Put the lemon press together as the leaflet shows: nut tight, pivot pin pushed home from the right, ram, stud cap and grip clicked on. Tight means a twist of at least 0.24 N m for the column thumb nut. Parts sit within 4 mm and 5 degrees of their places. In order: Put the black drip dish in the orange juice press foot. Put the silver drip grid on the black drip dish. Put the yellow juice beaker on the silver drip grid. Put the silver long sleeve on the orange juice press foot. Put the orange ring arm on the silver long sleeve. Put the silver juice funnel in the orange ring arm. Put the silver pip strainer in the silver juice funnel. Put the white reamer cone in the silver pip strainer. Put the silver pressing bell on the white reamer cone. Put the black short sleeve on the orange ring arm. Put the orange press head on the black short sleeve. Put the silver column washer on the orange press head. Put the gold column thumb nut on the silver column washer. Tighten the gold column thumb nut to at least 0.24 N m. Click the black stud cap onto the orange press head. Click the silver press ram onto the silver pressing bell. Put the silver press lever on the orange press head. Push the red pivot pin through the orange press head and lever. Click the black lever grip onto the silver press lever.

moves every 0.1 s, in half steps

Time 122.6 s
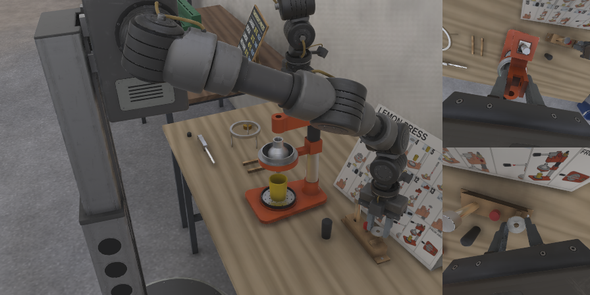C533 R589728483500600500575500434034e550617459 L542663544500600500533500406033e525562594

hold
L500502498500500500517
hold
hold
hold
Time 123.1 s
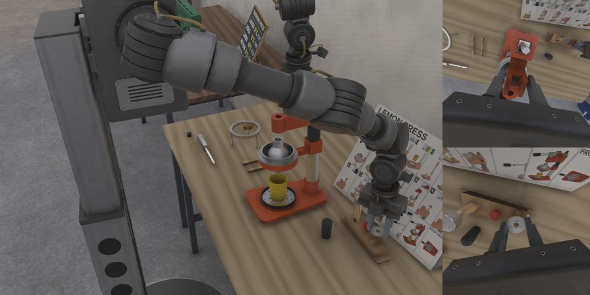C533 R589728483500600500575500434034e550617459 L542663544500600500533500406050e525562594

hold
hold
R498492502 L498492502
R497480507500502500500 L498484502
